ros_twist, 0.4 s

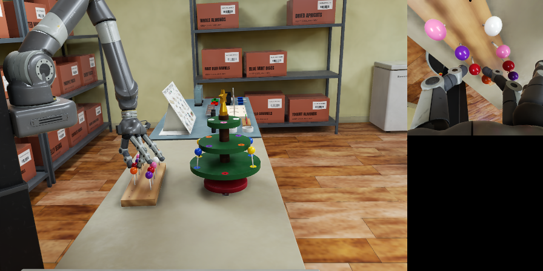R 363 -61 98, -12 -21 -97, 15 -97 19, 32, tips 0 -29 176, 30 125 157, 0 26 178, -30 124 157. Base. Camera -308 -1205 580, 65 71 -28, 73 -68 -4

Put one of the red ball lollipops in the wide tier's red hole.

twist: {linear: {x: 0.000, y: 0.000, z: -0.016}, angular: {x: 0.00, y: 0.00, z: 0.00}}
gripper: {position: 0.010}
thumb: {thumb_x: 0.000, thumb_y: 0.008, thumb_z: -0.001}
index: {index_x: 0.000, index_y: 0.000, index_z: 0.000}
middle: {middle_x: 0.000, middle_y: -0.012, middle_z: 0.000}
ring: {ring_x: 0.000, ring_y: 0.000, ring_z: 0.000}
cmd_vel: {linear: {x: 0.000, y: 0.000}, angular: {z: 0.000}}
